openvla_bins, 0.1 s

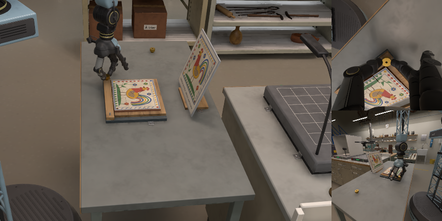R -262 -164 1841, -7 81 58, 54 -46 71, 20, tips 0 -23 175, 30 102 174, 0 20 177, -30 103 173. Base. Camera 1013, 7 -81 -58

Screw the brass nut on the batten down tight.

128 128 128 128 129 129 9 128 128 128 128 128 128 128 128 128 128 128 128 128 128 128
